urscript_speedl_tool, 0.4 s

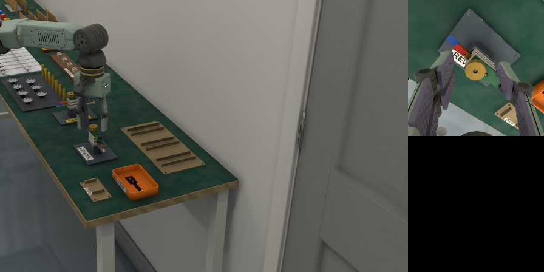R -266 772 1512, 0 100 0, 94 0 -33, 53. Camera 867, 3 47 88, 100 -6 0

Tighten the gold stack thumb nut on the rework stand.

speedl(in_tool([-0.002, 0.000, -0.028, 0.00, 0.00, 0.00]), a=5)
rq_move(127)
